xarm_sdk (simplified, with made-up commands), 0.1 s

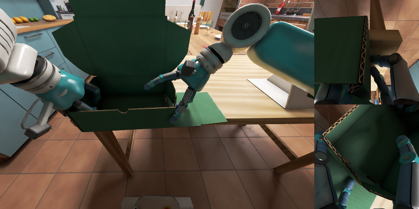R 401 -31 810, -4 64 -77, 100 7 0, 126, tips 0 -83 118, 72 0 123, 0 91 113, -44 0 122. L 382 196 803, 44 -4 -90, -63 70 -34, 20, tips 0 17 121, 17 0 121, 0 -17 121, -17 0 121. Base. Head 0 43. Camera 159 0 1012, 73 0 -68, 0 -100 0
right.set_servo_cartesian([401.4, -30.7, 810.3, -179.8, -39.6, 93.6])
right.set_gripper_position(850)
right.move_thumb(0.0, -82.5, 117.7)
right.move_index(72.2, 0.0, 123.3)
right.move_middle(0.0, 90.9, 112.6)
right.move_ring(-43.9, 0.0, 122.2)
left.set_servo_cartesian([382.4, 196.4, 802.7, -159.4, 16.2, -132.0])
left.set_gripper_position(138)
left.move_thumb(0.0, 17.2, 121.0)
left.move_index(17.0, 0.0, 121.4)
left.move_middle(0.0, -16.7, 121.3)
left.move_ring(-16.6, 0.0, 121.3)
base.move(0.0, 0.0, 0.0)
head.move(0.1, 43.0)

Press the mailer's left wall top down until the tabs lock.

right.set_servo_cartesian([401.7, -29.5, 807.4, -179.8, -39.5, 93.5])
right.move_thumb(0.0, -74.2, 122.1)
right.move_index(71.9, 0.0, 123.4)
right.move_middle(0.0, 86.7, 115.6)
right.move_ring(-51.8, 0.0, 122.3)
left.set_servo_cartesian([382.5, 196.4, 802.7, -159.4, 16.2, -132.0])
left.move_index(16.0, 0.0, 120.4)
left.move_middle(0.0, -16.5, 121.2)
left.move_ring(-14.8, 0.0, 120.8)
base.move(0.1, 0.0, 0.0)
head.move(0.0, 42.9)
